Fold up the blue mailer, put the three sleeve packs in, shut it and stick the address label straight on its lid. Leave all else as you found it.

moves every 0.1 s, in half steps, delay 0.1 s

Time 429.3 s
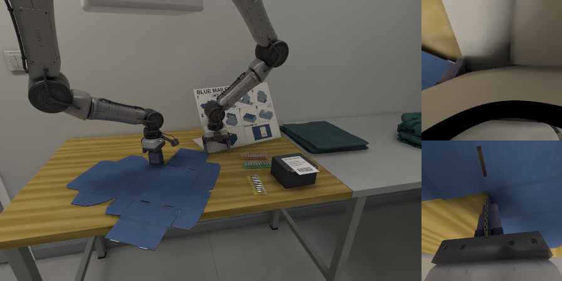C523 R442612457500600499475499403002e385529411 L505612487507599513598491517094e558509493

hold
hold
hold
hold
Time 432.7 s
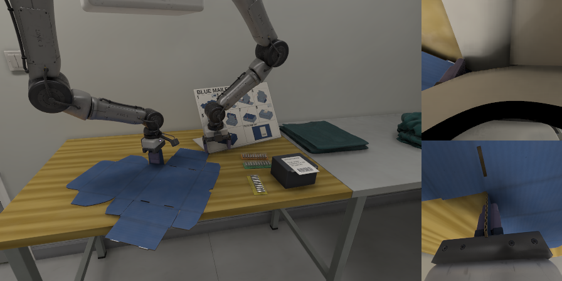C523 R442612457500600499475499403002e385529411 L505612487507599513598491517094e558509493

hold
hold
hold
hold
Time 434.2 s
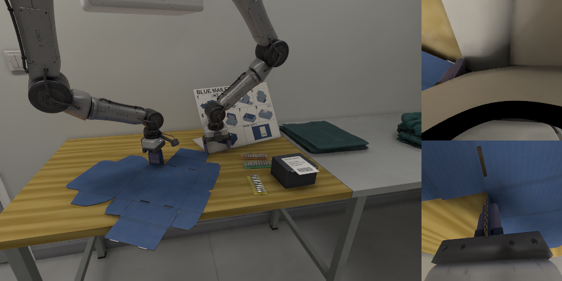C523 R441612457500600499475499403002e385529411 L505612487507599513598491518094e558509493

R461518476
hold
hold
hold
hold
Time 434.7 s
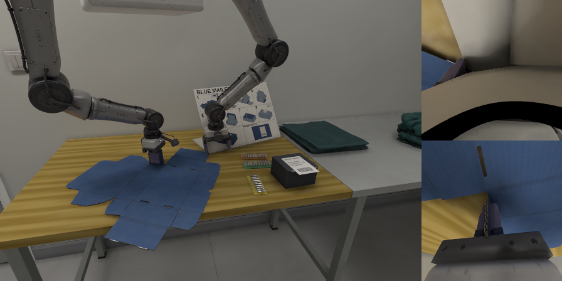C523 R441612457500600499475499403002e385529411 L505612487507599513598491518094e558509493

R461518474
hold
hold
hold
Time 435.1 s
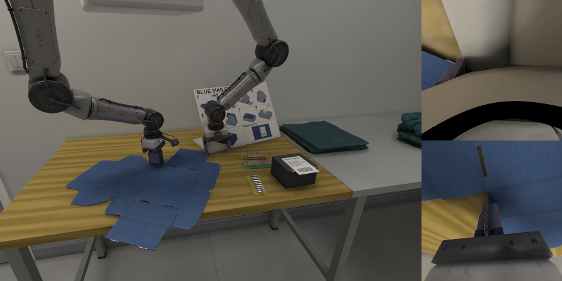C523 R441612457500600499475499403002e385529411 L505612487507599513598491518094e558509493

hold
hold
hold
hold
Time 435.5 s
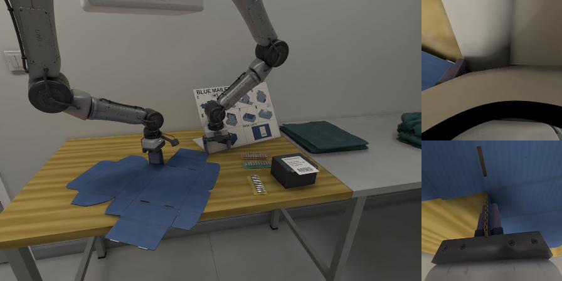C523 R441612457500600499475499403002e385529411 L505612487507599513598491518094e558509493

hold
hold
hold
hold
hold
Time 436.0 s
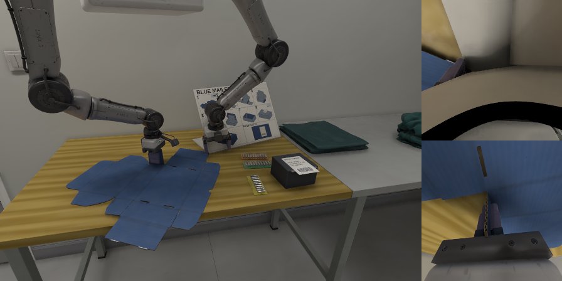C523 R441612457500600499475499403002e385529411 L505612487507599513598491518094e558509493

hold
hold
hold
hold
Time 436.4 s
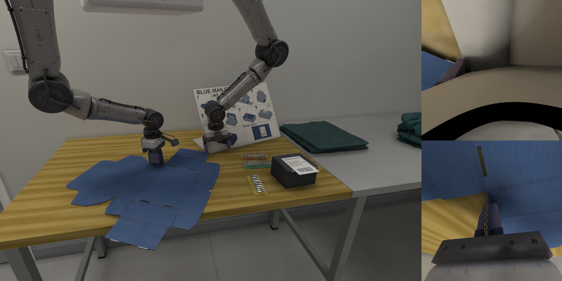C523 R441612457500600499475499403002e385529411 L505612487507599513598491518094e558509493

hold
R461516476 L534508513
hold
hold
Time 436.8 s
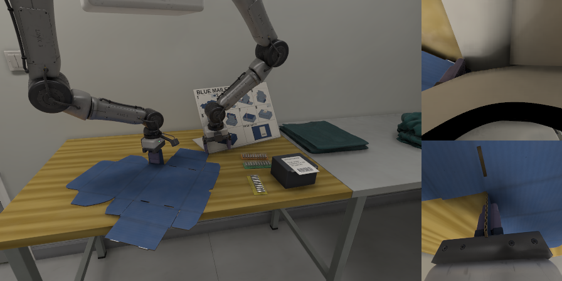C523 R441612457500600499475499403002e385529411 L505613487506599513598491518094e558509493

hold
hold
hold
hold
hold
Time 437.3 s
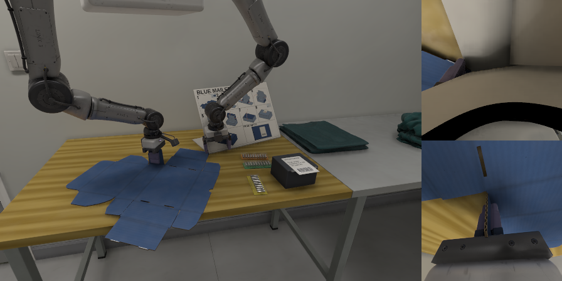C523 R441612457500600499475499403002e385529411 L505613487506599513598491518094e558509493

hold
hold
hold
hold
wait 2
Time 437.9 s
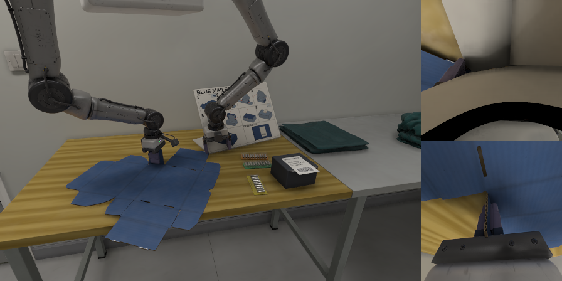C523 R441612457500600499475499403002e385529411 L505613487506599513598491518094e558509493

L533508514
hold
hold
hold
hold
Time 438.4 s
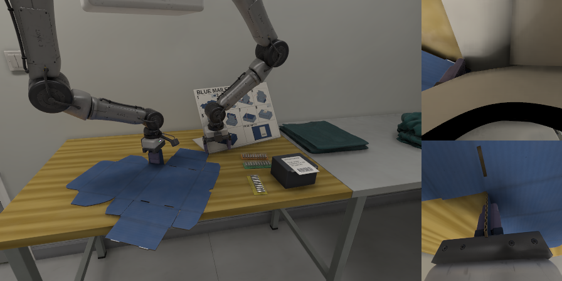C523 R441612457500600499475499403002e385529411 L505613487506599514598491518094e558509493

hold
hold
hold
hold
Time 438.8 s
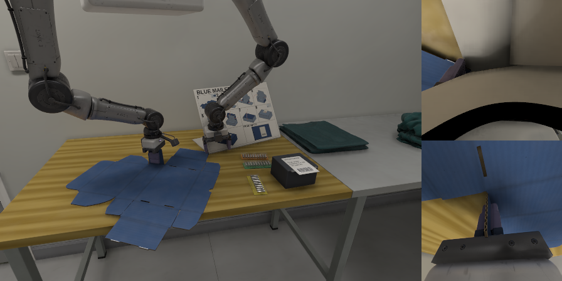C523 R441612457499600499475499403002e385529411 L505613487506599514598491518094e558509493

hold
hold
hold
hold
hold
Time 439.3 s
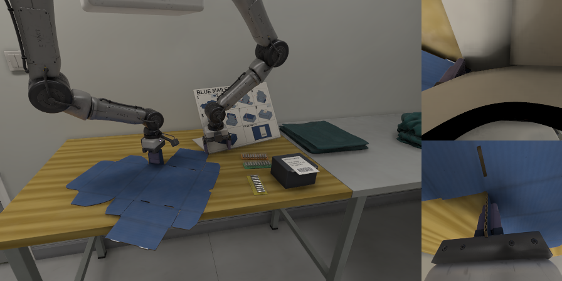C523 R441612457499600499476499403002e385529411 L505613487506599514598491518094e558509493

hold
hold
hold
hold
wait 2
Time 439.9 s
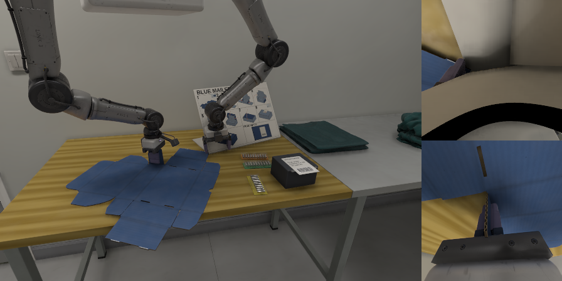C523 R441612457499600499476499403002e385529411 L505613487506599513598491518094e558509493

hold
hold
L535506515
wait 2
R461518476
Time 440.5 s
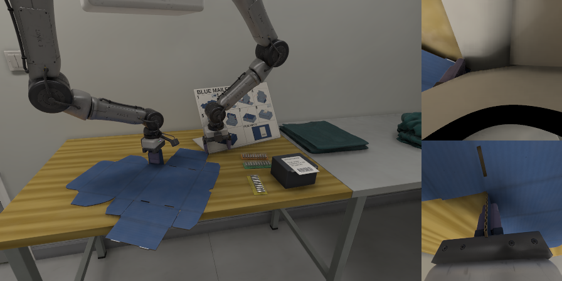C523 R441612457499600499476499403002e385529411 L505613487506599514598491518094e559509493

hold
hold
hold
hold
R463516475
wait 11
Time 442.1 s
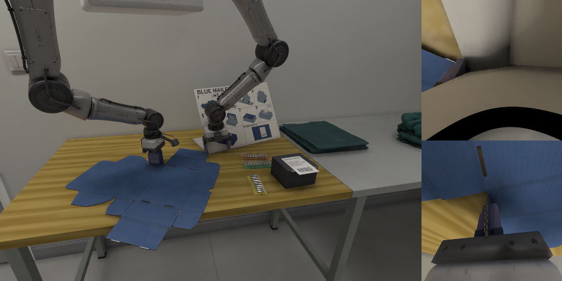C523 R441613457499600499476499403002e385529411 L505613487506599514598491518094e558509493

hold
hold
hold
hold
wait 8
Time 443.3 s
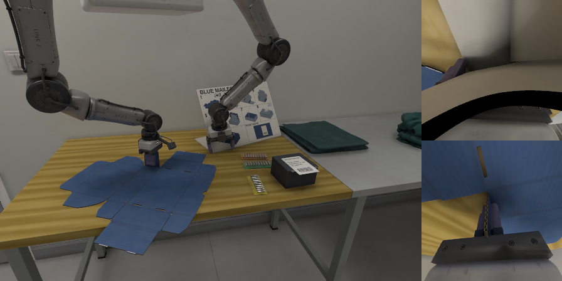C523 R437613455493600496473494404002e384529411 L510613489507599514598490517094e560507493

hold
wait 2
L497502499
hold
hold
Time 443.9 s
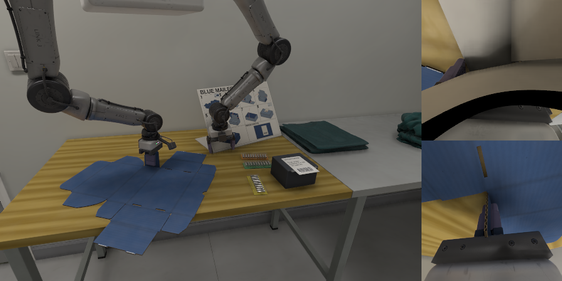C523 R437613455493600496473494404002e384529411 L510614489507599513598491516094e560507493

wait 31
L497500499
hold
hold
hold
L498486484
L499470467
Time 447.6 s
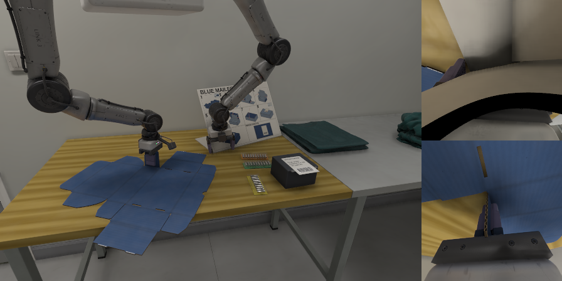C523 R437613455493600496473494404002e384529411 L509614489506599513598491516094e560507493

L503466450498494501500
R494510496499502498500 L507470438496488501500
R502510499501510496500 L513476419492482503500
R511508502502518493500 L515480405491478503460
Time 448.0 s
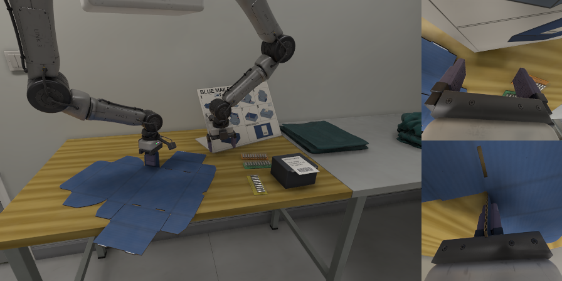C523 R437613455493600496472494404002e384529411 L510607479506599512597492521094e564505491

R520508508502522489500 L517484400492478501460
R530508513503526486500 L521490399492480501460
R531510510503526486500 L523500400492482503460
R533510509502526487500 L525508398494484502460
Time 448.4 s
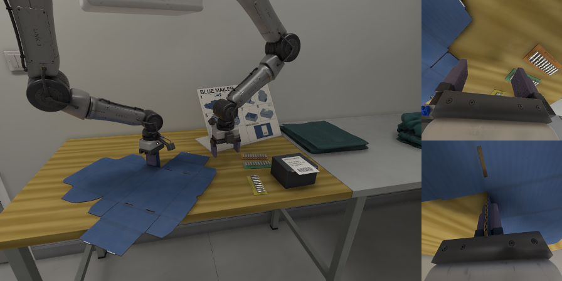C523 R439613455494600498459496409002e384529413 L513603457502600506593495537082e567505485

R536510504500526487500 L525510399494486500460
R537510503498526490500 L523510400494486500460
R538510499499528492500 L522508409496486501460
R537510497497528492500 L520506420496488501460
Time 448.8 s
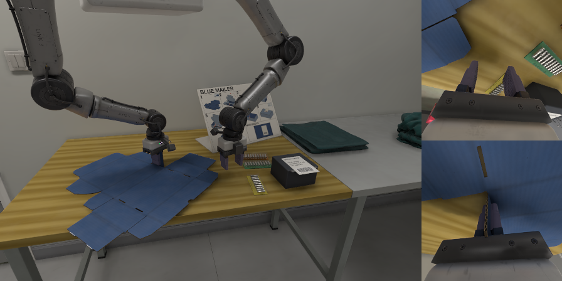C523 R444613456497600500443498418002e386528416 L518606434500600502588499548046e567509475

R535510496497526492500 L513504455496492499463
R536510493497526491500 L506502487
R537510491495526491500
R536510487495526493500
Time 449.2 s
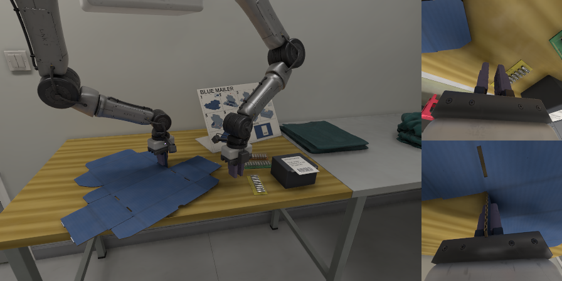C523 R449613456497600501429499430002e389528420 L520607424500600500585500553010e566511469

R537510485495526493500
R534510481495526493500
R533510480495526493500
R532510478494528494500
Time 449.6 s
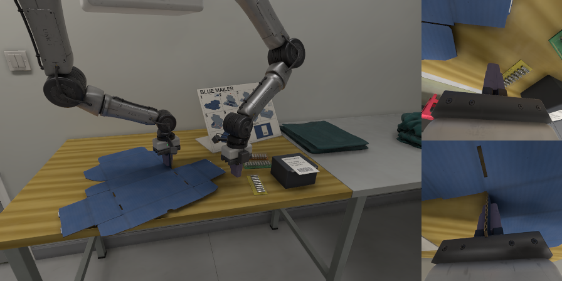C523 R454613455498600502417499444002e391528422 L520607424500600500585500553000e566511469

R532510476494526494500
R531510474494526496500
R530510470494526496500e513500512
R529510468494526496500e512500510
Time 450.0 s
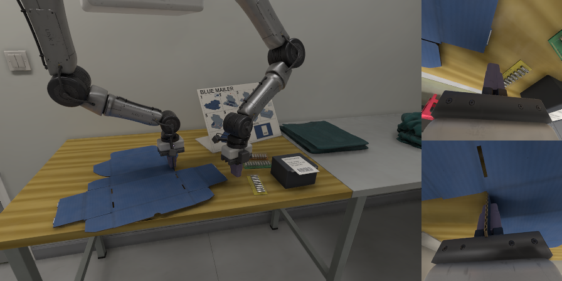C523 R459613451498600502408499461002e394528423 L520607424500600500585500553000e566511469

R527510469494526496500
R524510468492526496500
R517510477492516496500
hold
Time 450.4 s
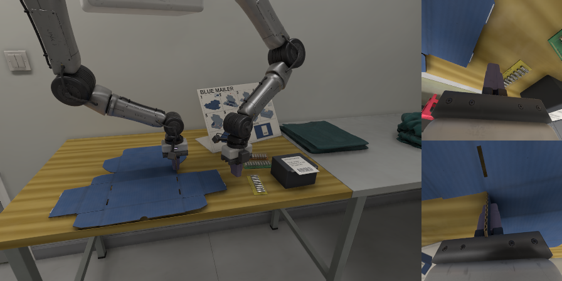C523 R464613447499600503402499479002e396528425 L520607424500600500585500553000e567511470

R508510487
hold
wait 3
L507498495
hold
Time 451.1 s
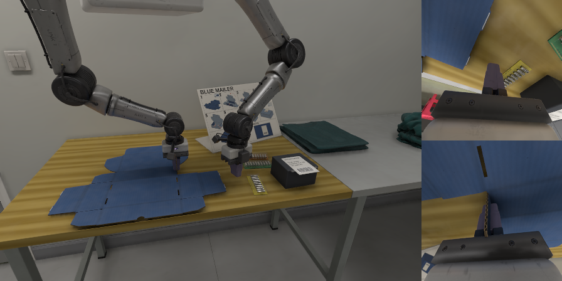C523 R464613447499600503402499480002e396528425 L520607424500600500585500553000e566511470

hold
hold
R501508491492502496528
R495508493492500496500
R494508494
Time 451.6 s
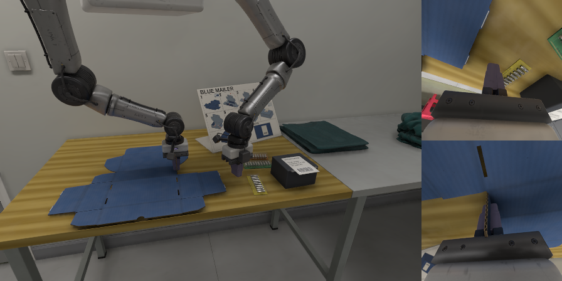C523 R464613447499600502402500481002e395528425 L521607424500600500585500553000e567511470

hold
L499500498
R500500500
R498474501
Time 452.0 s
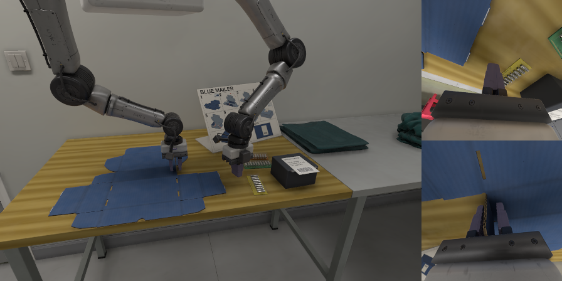C523 R463614446500600500402500480025e395528425 L521606423500600500585500553000e567511470

R498442501500500500470
R495420498
R491416486500498500500
R475446456500494500500
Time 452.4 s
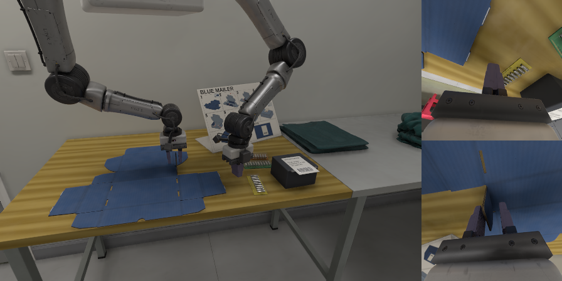C523 R463603446500600500402500481027e389526426 L521606423500600500585500553000e567511469

R459482428498490501500
R449500412498490501500
R450504414500490500500
R452508415500488500500
